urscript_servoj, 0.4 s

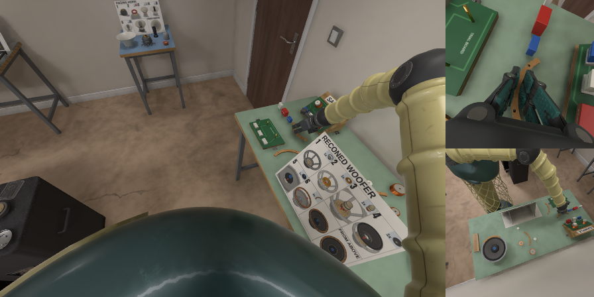R joints 104 -10 8 69 54 -19 88, 943 67 40, 32 42 -85, 80 -59 1, 12. Torso joints 817. Base. Camera 113 40 807, 51 32 -80, 53 -85 0
servoj([1.8199, -0.1774, 0.1374, 1.1957, 0.9477, -0.3338, 1.5288])
rq_move(228)
set_torso([0.817])
set_base([0.000, 0.000, 0.0000])

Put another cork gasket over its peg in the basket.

servoj([1.9057, -0.1399, 0.1689, 1.3086, 0.9856, -0.2738, 1.5345])
rq_move(239)
set_base([0.000, 0.000, -0.0003])
